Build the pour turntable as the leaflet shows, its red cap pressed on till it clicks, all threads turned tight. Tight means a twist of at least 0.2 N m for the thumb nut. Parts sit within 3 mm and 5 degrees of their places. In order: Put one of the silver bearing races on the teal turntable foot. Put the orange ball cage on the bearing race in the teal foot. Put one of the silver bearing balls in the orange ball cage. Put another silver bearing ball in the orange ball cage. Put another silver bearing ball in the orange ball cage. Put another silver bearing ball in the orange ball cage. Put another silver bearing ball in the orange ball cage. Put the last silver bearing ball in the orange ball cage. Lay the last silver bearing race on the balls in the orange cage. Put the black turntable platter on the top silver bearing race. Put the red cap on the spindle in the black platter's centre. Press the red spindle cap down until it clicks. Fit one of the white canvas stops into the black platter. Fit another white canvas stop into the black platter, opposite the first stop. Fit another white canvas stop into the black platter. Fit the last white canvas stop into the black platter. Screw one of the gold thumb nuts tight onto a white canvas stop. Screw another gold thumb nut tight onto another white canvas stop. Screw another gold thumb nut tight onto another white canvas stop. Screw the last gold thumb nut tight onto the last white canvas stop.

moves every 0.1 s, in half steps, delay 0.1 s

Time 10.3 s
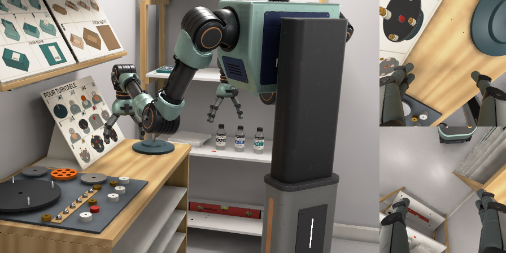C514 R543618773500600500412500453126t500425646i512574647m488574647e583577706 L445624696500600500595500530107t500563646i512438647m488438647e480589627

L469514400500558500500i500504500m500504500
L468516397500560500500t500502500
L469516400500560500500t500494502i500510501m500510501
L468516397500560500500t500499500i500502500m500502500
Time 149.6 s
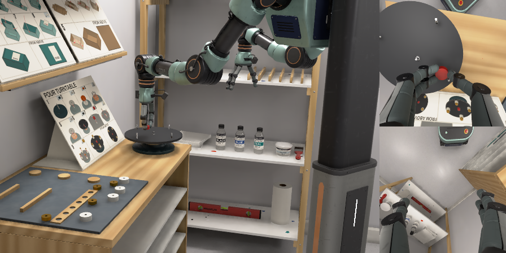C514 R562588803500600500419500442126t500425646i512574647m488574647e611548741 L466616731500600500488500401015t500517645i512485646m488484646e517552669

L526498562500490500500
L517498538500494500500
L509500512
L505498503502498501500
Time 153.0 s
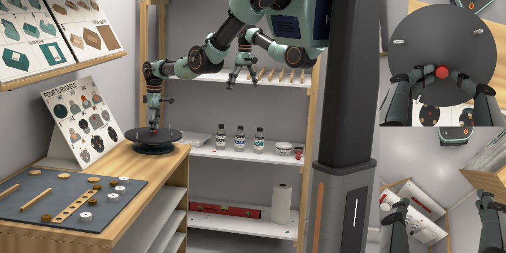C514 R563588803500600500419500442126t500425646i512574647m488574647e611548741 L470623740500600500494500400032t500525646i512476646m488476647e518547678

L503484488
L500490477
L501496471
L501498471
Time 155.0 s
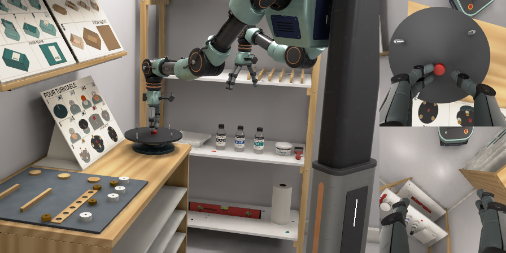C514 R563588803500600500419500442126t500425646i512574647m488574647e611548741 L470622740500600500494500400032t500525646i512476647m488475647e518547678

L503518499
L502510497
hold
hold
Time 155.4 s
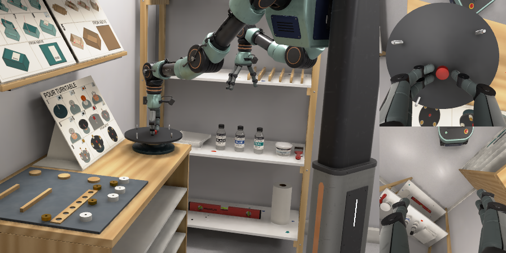C514 R562588803500600500419500442126t500425646i512574647m488574647e611548741 L470625741500600500494500400032t500525646i512476646m488476647e517546679

hold
hold
L502498497t500494500i500505500m500505500
L505498496
Lm500505500
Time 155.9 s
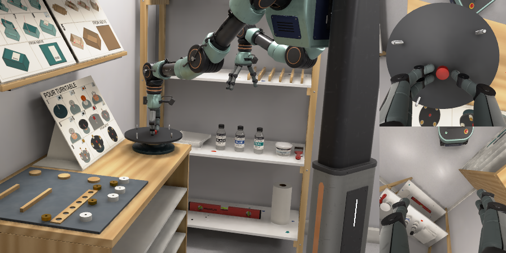C514 R563588803500600500419500442126t500425646i512574647m488574647e611548741 L470625741500600500494500400028t500523646i512478647m488478647e517546679

Lt500494500i500505500m500505500
Lt500494500i500505500m500505500
Lt500499500i500505500m500505500
Lt500495498i500503499m500504499
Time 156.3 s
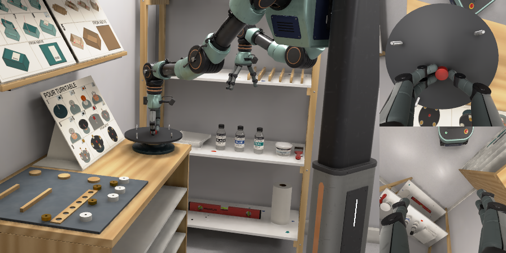C514 R563588803500600500419500442126t500425646i512574647m488574647e611548741 L470625740500600500494500400019t500518646i512482647m488482647e518546679

Lt500485493i500510496m500511496
L502494497t500475488i500516493m500517493
L502492497t500473486i500518492m500519491
Lt500474487i500518492
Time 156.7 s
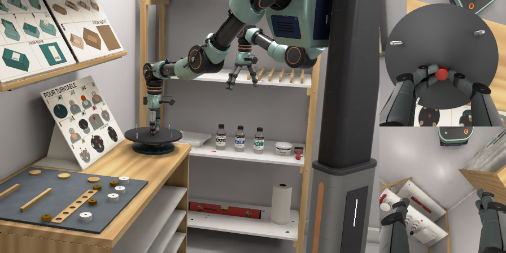C514 R562588803500600500419500442126t500425646i512574647m488574647e611548741 L470625740500600500494500400015t500516645i512484646m488483647e518547678

L503492499i500519492
Lm500519492
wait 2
L503490499t500487495i500510497m500510497
Lt500499500i500501500m500501500
L503490499t500501500i500499500m500499500
L503486499t500502499i500498499m500497499
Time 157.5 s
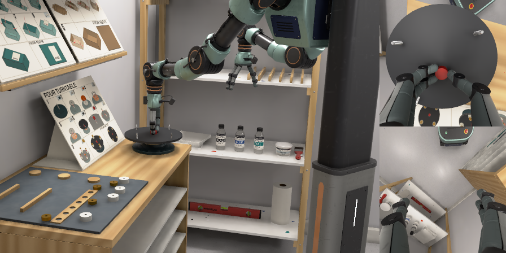C514 R562588803500600500419500442126t500425646i512574647m488574647e611548741 L470625740500600500494500400019t500519646i512483647m488482647e518547678

L502478497t500503499i500496499m500496499
L503474495t500507500i500493500m500493500
L502470497
L502472497
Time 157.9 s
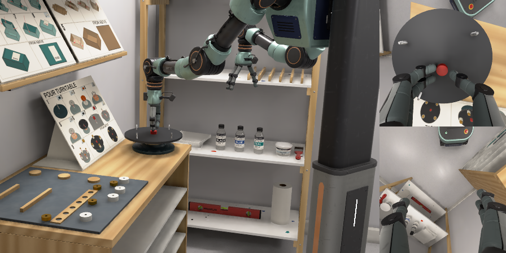C514 R563588803500600500419500442126t500425646i512574647m488574647e611548741 L470620741500600500494500400030t500524645i512477646m488477646e518548677

L502482497i500498500
hold
hold
hold
B503496501
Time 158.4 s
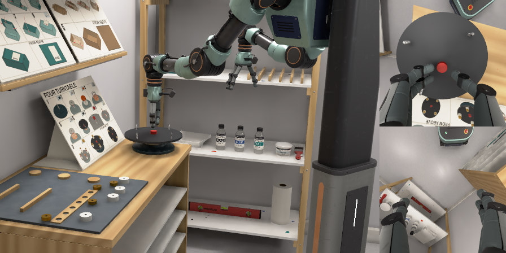C514 R563588803500600500419500442126t500425646i512574647m488574647e611548741 L470618740500600500494500400033t500526646i512475646m488475647e518548677

B510487504
B520475508
B528466511
B532462511
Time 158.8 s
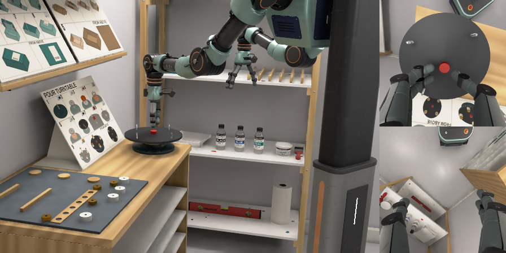C514 R562588808500600501419501441126t500425646i512574647m488574647e612548752 L471617745500600501496501400033t500526646i512475646m488475647e521548686

B528466510
B519477507
hold
hold
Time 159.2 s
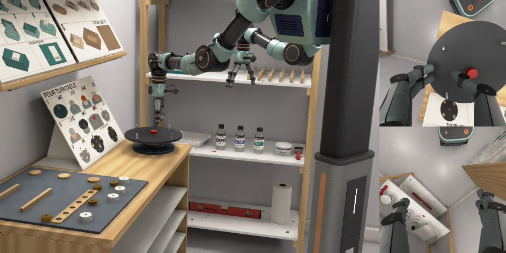C514 R564590827500600499421499439126t500425646i512574647m488574647e614548765 L474618761500600499498499400033t500526646i512475646m488475647e524549697

hold
hold
hold
hold
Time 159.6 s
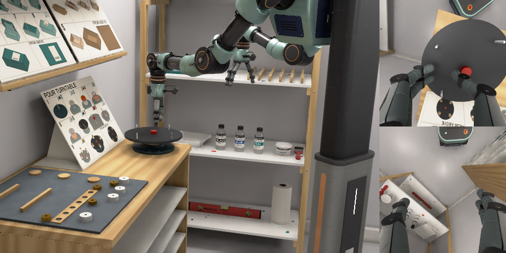C514 R562587821500600501421501439126t500425646i512574647m488574647e613548764 L472617755500600501498501400033t500526646i512475646m488475647e523548696

hold
hold
hold
hold
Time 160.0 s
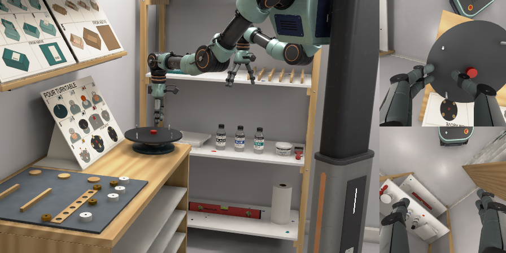C514 R563589825500600500421500439126t500425646i512574647m488574647e613548764 L473618759500600500498500400033t500526646i512475646m488475647e524548696

L500496477500496500500t500502500i500498500m500498500
L496498460500490500500t500510500i500490500m500490500
R502500504 L490500431500484500500t500511500i500489500m500489500
L487498408500480500500
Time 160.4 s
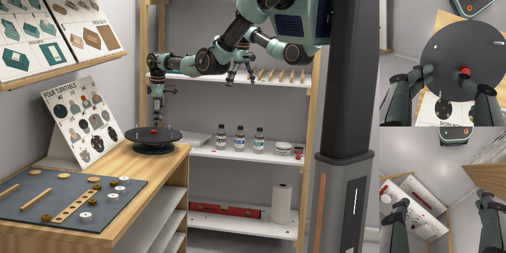C514 R563588824500600500421500439126t500425646i512574647m488574647e613548764 L472617752500600500503500400043t500531646i512471646m488471647e524552690

L485498386500476500500
L484498383500474500500
L483500385500474500500
L483498388500474500500
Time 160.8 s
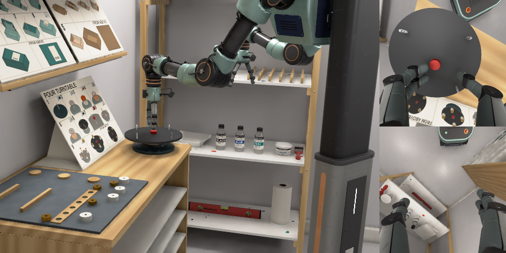C514 R563588823500600500421500439126t500425646i512574647m488574647e613548765 L469617730499600500520500402055t500537646i512465646m488465647e523559668

L485498389500474500500
L485500389500474500500
L483502388499474497500
L485504386499474497500
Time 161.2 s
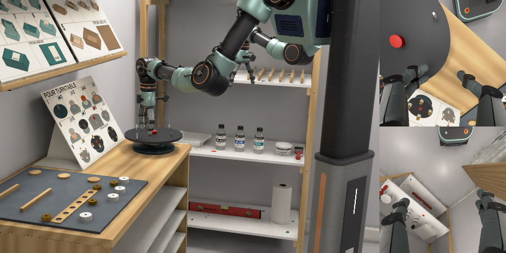C514 R563588824500600500421500439126t500425646i512574647m488574647e613548765 L465618707499600500538501408055t500537646i512464646m488464647e519557644

L485510389500474500500
L485516389500474500500
L485520389500474500500
L485522389500474500500
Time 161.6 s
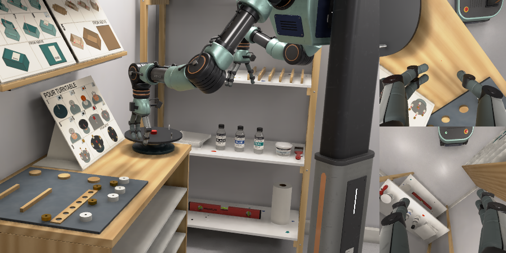C514 R563588823500600500421500439126t500425646i512574647m488574647e613548765 L461621683500600500555500416055t500537646i512464646m488464647e515547624

L485524389500474500500
L486522391500476500500
L484524390500476500500
L485522393500476500500
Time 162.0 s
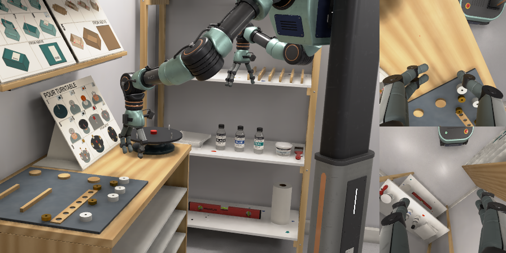C514 R563588824500600500421500439126t500425646i512574647m488574647e613548765 L458626660500600500569500428055t500537646i512464646m488464647e512534610

L487520401500476500500
L490520412500478500500
L494522440500486500500
L499520467500494500500
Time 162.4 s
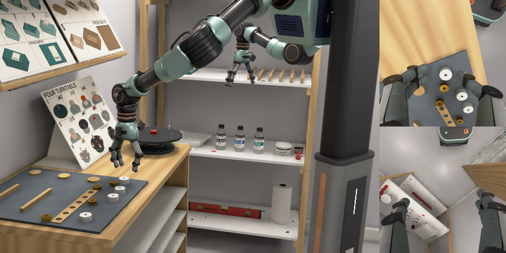C514 R563588824500600500421500439126t500425646i512574647m488574647e613548765 L454631641500600500580500440055t500537646i512464646m488464647e511529606

L502512489
hold
L504498500499500502500
hold
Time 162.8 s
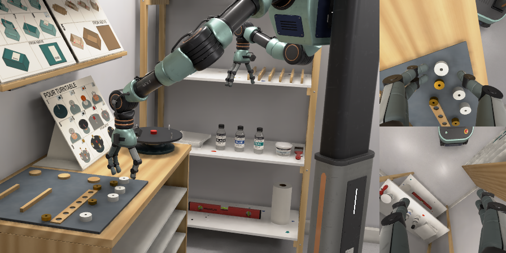C514 R563588824500600500421500439126t500425646i512574647m488574647e613548765 L454634639500600500581500441055t500537646i512464646m488464647e512531607

hold
hold
hold
L502496501
L501496503
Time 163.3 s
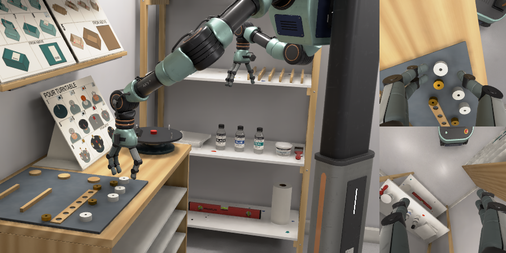C514 R563588824500600500421500439126t500425646i512574647m488574647e613548765 L454634638500600500581500441055t500537646i512464646m488464647e512530606

hold
hold
hold
L503510499t500495500i500505500m500505500
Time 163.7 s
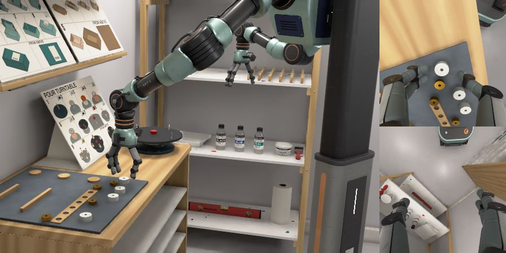C514 R563588824500600500421500439126t500425646i512574647m488574647e613548765 L454634639500600500581500441055t500537646i512464646m488464647e512531607

L503522499
L503526499t500495500m500505500
L503518499t500495500i500505500m500505500
L502510501t500495500i500505500m500505500
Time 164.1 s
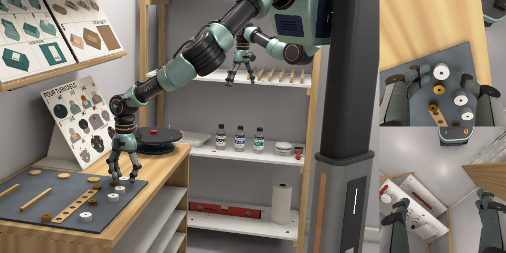C514 R563588824500600500421500439126t500425646i512574647m488574647e613548765 L454638639500600500581500441045t500531646i512469646m488470647e514536610

Lt500495500i500505500m500505500
Lt500495500i500505500m500505500
Lt500495500i500505500m500505500
Lt500494500i500505500m500505500
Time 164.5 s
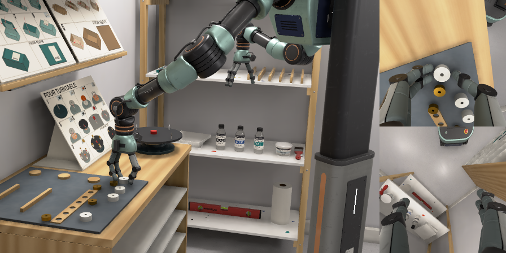C514 R563588824500600500421500439126t500425646i512574647m488574647e613548765 L454639639500600500581500441034t500526646i512475646m488474647e514536610

Lt500494500i500504500m500505500
Lt500494500i500504500m500505500
L500500500t500493499i500505500m500505500
Lt500493499m500505500
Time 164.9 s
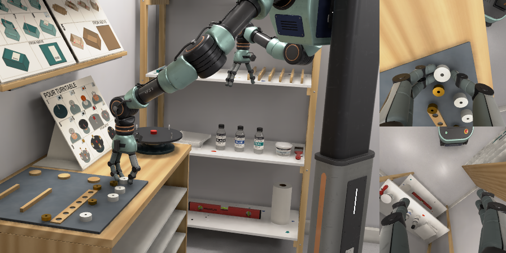C514 R563588824500600500421500439126t500425646i512574647m488574647e613548765 L454639639500600500581499441026t500523646i512480647m488479647e514536610

L500496500t500498499i500501500m500501500
L500480500t500489496i500506498m500507498
L501462503502498501500t500480491i500514494m500515494
L503454514502494501500t500473488i500520492m500521492
